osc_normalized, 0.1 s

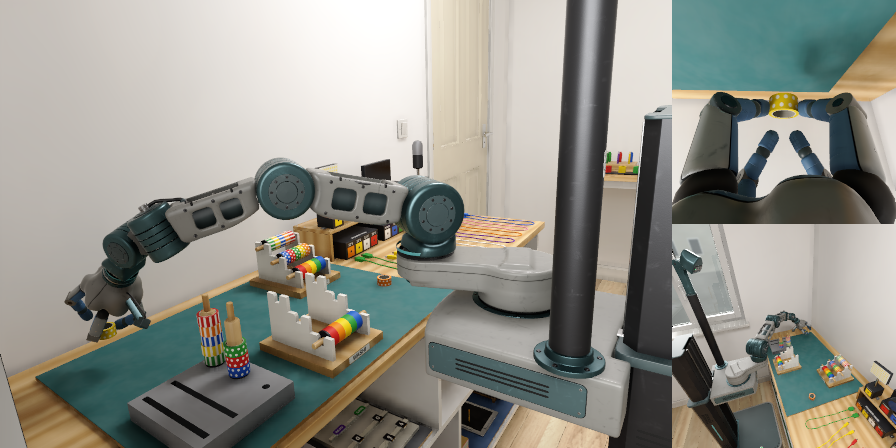R 761 431 896, 70 2 -72, 48 73 49, 42, tips 0 -36 157, 36 0 157, 0 24 154, -24 0 154. Base. Camera -181 799 1294, 61 -75 -26, -78 -62 -7

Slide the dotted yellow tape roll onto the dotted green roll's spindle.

[-0.104, -0.028, 0.094, 0.005, 0.008, -0.010, 0.67, 0.000, 0.000, 0.000, 0.000, 0.000, 0.000, 0.000, 0.000, 0.000, 0.000, 0.000, 0.000, 0.000, 0.000, 0.000]
